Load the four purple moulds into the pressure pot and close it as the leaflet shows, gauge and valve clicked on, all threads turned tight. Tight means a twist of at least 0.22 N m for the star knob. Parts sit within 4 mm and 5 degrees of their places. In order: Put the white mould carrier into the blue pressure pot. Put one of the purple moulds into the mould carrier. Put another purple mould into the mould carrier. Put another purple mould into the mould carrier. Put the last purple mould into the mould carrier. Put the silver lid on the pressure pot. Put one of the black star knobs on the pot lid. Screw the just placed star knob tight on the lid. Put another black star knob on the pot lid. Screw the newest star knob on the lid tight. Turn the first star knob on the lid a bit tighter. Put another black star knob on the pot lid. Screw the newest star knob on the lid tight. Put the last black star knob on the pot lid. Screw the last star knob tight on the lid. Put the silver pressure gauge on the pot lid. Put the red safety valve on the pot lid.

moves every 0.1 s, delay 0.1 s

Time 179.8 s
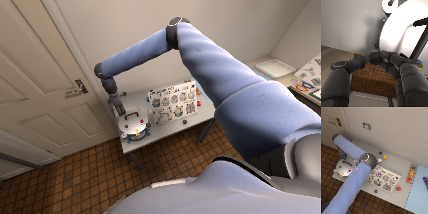C550 R422685396500600500542500409023t500477675i515523677m485522677e519550394 E481550

R500499498500546500500e505515501
R500499498500549500500t500524490i500481493m500481493
R500499498500551500500
R500499497500551500500
R500499497500551500500e505520500
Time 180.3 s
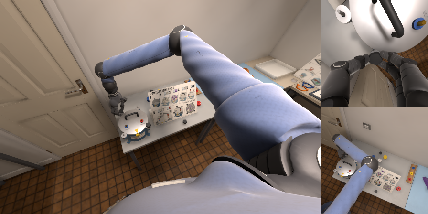C550 R422685396500600500464500407023t500477675i515523677m485522677e522557395 E481550

R499499497500552500500
R499499497500552500500t500523490i500482493m500482493
R499499497500551500500e504518499
R499499497500551500500
R498499497500551500500
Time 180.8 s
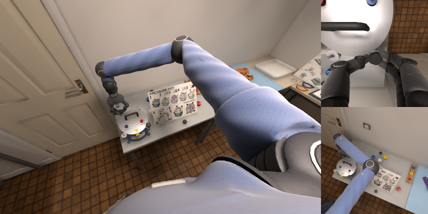C550 R422685395500600500401500483023t500477675i515523677m485522677e526568395 E481550

R498499498500550501500
R498499498500549501500e503516498
R498499498500549500500
R497499498500549500500
R498499498500549501500e501515498
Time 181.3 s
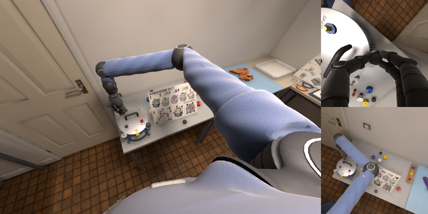C550 R422685395501600500426500567023t500477675i515522677m485522677e527577394 E481550

R498499499500545501500
R498499499500528500500
hold
hold
R499499499500500500500
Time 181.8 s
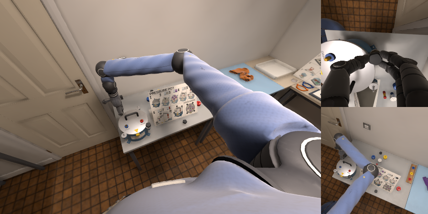C550 R422685395501600500461500592023t500477675i515522677m485522677e527580393 E481550

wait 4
R500499499500500500500
hold
hold
hold
R499499499t500516494i500488496m500488496e498498500
R498499499t500504499i500497499m500497499e498492501
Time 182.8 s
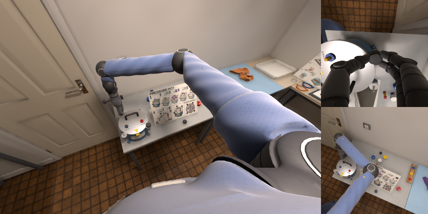C550 R422685395501600500462501592023t500477675i515523677m485522677e528580393 E481550

R498499499501499501500t500499500i500501500m500501500e498489502
R498499499501497501500t500498500i500502500m500502500e499489502
R499499499500495500500t500497500i500504500m500504500e499498500
R499499499500490500500t500495500i500506500m500507500e499505499
R500499499500475500500t500493500i500507500m500508500
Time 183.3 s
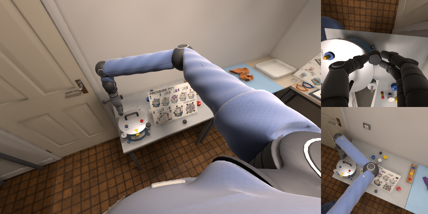C550 R422685395500600500454500589032t500472676i515527677m485526678e527576394 E481550

R500499499500459500500
R500498499501450500500t500497501i500503501
R500499499501449500500
R500498499500449500500e495483502
R500498500500449499500
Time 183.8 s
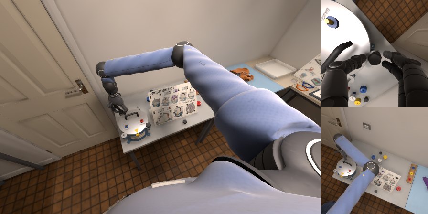C550 R422685395500600500403500524043t500466677i515532678m485532678e526570395 E481550

R499498500501449500500
R499498499500449500500
R500499499500449500500e494483500
R499498499500449500500
R499499499501449500500
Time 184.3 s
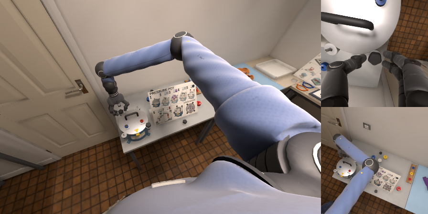C550 R422686396500600500423500436043t500466677i515532678m485532678e524561395 E481550

R498500499501449500500
R498498499501449500500e491482499
R499498499500449499500
R499498499500449500500e489478497
R498498498500448500500
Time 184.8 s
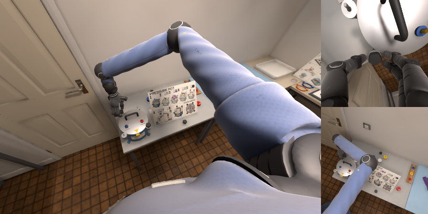C550 R422685396500600500497500400043t500466677i515532678m485532678e520553394 E481550

R499498498500447500500
R499497499500447500500
R499499498501447500500
R499499497501447500500e484479494
R499499498500446500500
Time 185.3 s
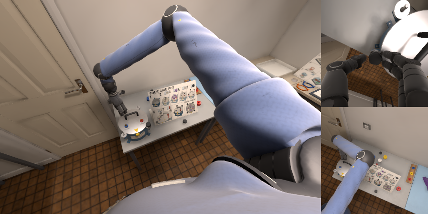C550 R421684396500600500581500441043t500466677i515532678m485532678e515540392 E481550

R499498498500446500500
R499499497500447500500e485480492
R500498498500447500500t500506500i500493500m500495501
R500498498500447500500t500512500i500487500m500489501
R500498498500452500500m500488500
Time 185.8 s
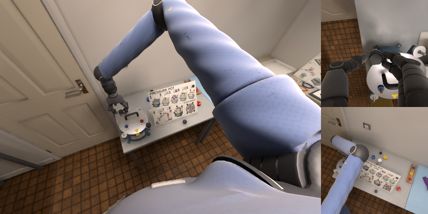C550 R422685395501600500594499535038t500469677i515529678m485530678e506528388 E481550

R500498498500471500500t500504499i500496499m500496499
Rt500511494i500490495m500493496e501503501
R499499499500501501500t500521490i500483492m500486493e508513506
R499499499500508500500t500517493i500486494m500488495e510516507
R499497499500526500500t500517493i500486495m500488496
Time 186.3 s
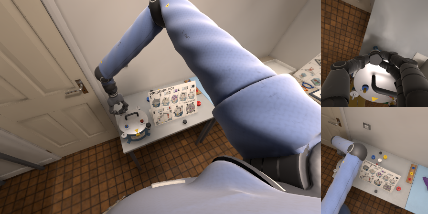C550 R422685395500600500579500562024t500477675i515523677m485523677e506527388 E481550

R499498499500543500500t500518493i500485495m500487496
R499498500500551500500
R499498500500553500500t500521491i500482494m500484495
R500498499500553500500t500524489i500480492m500482493e511523506
R500498499500553500500t500525488i500478492m500481493
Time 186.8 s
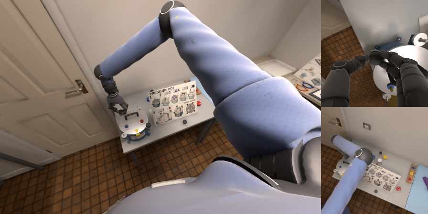C550 R422685395500600500599500488024t500477675i515523677m485523677e512536391 E481550

R500498499500552500500t500527488i500477492m500480493
R500498499500552500500
R500498498500553500500
R500498498500552500500e506517503
R500498498500549500500
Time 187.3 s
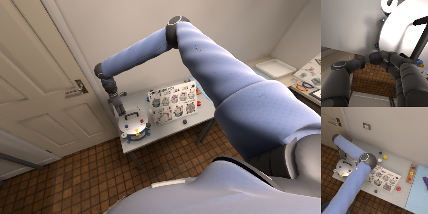C550 R422686396500600500538500408023t500477675i515522678m485522677e519550394 E481550

R500498498500545500500
R500498498500546500500
R500498498500550500500e503516501
R500498498500551500500
R499498497500551500500
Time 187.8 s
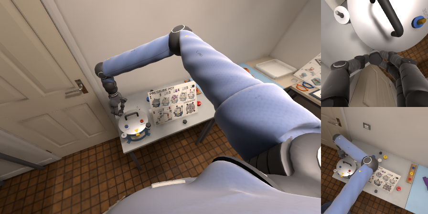C550 R422684396500600500453500412023t500477675i515522678m485522677e523557395 E481550

R499498497500550500500e505520499
R499498497500550500500
R499498497500550500500e503516499
R499498497500550500500
R498498498500550500500
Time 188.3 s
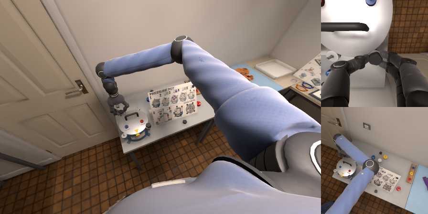C550 R423685395500600500401500484023t500477675i515522678m485522677e526567395 E481550

R498498498500550500500e502516498
R498498498500548500500e500506499
R498498498500541500500e496490500
R498498498500534500500e493476501
R498498498500529500500e491471501
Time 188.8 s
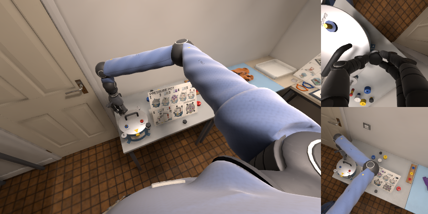C550 R422686395500600500419500559023t500477675i515522678m485522677e525567395 E481550

R498498499500522500500e493477500
R498498499500512500500
hold
hold
hold
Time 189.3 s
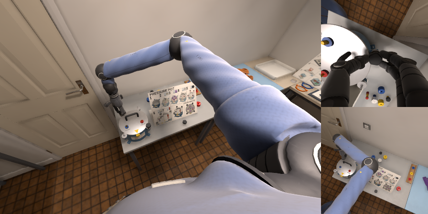C550 R422687395501600500432500573023t500477676i515522678m485523677e523562395 E481550

Rt500517493i500486495m500488496
Rt500503499i500498499m500498499
Rt500499500i500501500m500501500
Rt500498500i500503500m500502500
R499498499t500497500i500504500m500503500
Rt500495500i500508500m500506500
Rt500493500i500509500m500507500
Ri500506500
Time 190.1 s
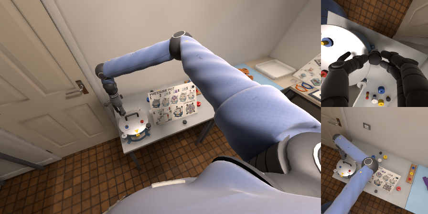C550 R422687395500600500433500574036t500470676i515528678m485528678e523562395 E481550

Rt500497500
hold
Rm500501500
hold
R499498498
hold
R500495498
R501488499
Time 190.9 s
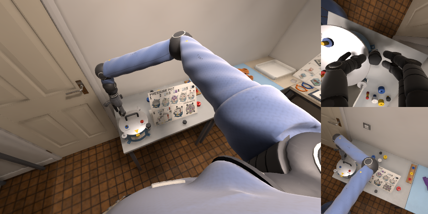C550 R422686395500600500433500574044t500466676i515533678m485532678e523562395 E481550

R504479498501498501500t500499500i500501500m500501500
R511470495502493502500
R519467492503484502500
R525473490506472502500e532474506
R528482488507463502500e533475504
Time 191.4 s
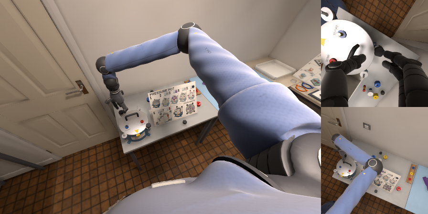C550 R428674393497600504421495562046t500465676i515533678m485533678e531555396 E481550

R529489485508458501500e534480503
R529493484508456500500e534484502
R529495484507456498500e530484501
R529498483506455496500e525485500
R527498482506455495500e520485499
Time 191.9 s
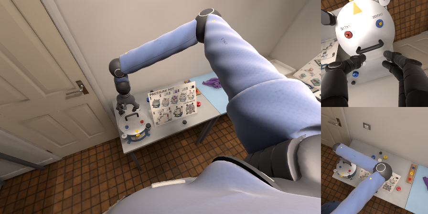C550 R445670386489599513403492479046t500465676i515533678m485533678e550542398 E481550

R528501481505455494500e517487498
R528500482504455493500
R528501482503455492500
R527502482501455492500e511489498
R527504482499455491500
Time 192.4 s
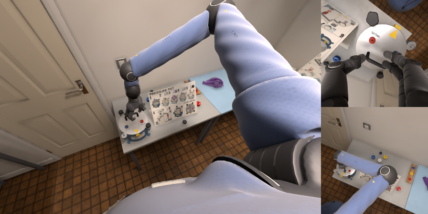C550 R460670376491599511450505413046t500465676i515533678m485533678e558534397 E481550

R526504483498456491500
R527507483496460492500
R528512482495466494500e509501499
R526519483496476495500
R517525488497488497500
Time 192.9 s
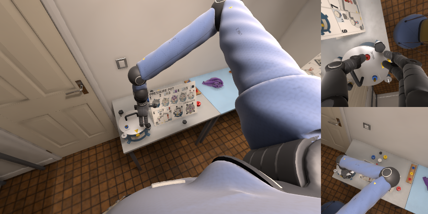C550 R474677368499600501515502401046t500465676i515533678m485533678e561532397 E481550

R509527493
R503522497
R501514499501500500500t500506500i500493500m500494500
R499505499t500511500i500488500m500489500
Rt500511500i500488500m500489500
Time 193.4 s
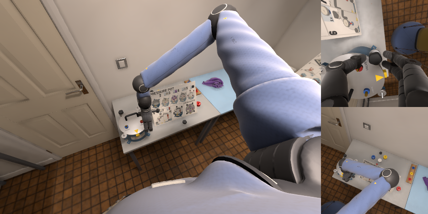C550 R477687366500600500518500402040t500468676i515530678m485530678e561540397 E481550

R499498498t500501500i500499500m500499500
Rt500509497i500493497m500494498
Rt500519492i500486494m500487495
Rt500526489i500480492m500480493
Ri500480493
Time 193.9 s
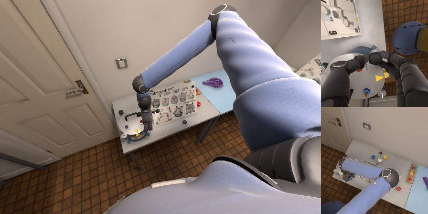C550 R477687366500600500518500402024t500476675i515523677m485522677e561540397 E481550

Rt500525489i500480493m500481493
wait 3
R500497498500503500500
R500497498500516500500e505502500
R500498498500531500500t500526489i500480493m500481493
R500498498500540500500t500528487i500479492m500480492e507510500
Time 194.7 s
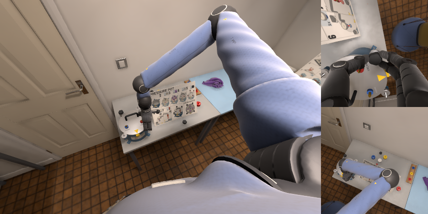C550 R477687366500600500503500400023t500476675i515522677m485522677e562541397 E481550

R500497498500541500500t500527488
R500498498500538500500
R500498498500535500500e508507500
R500497498500531500500
R500498498500525500500
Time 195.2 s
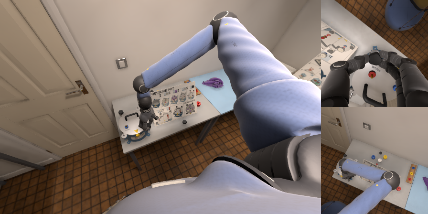C550 R477687366500600500436500423023t500476675i515521677m485522677e565546397 E481550

R499498498500515500500
R499497499500507500500
hold
hold
hold
hold
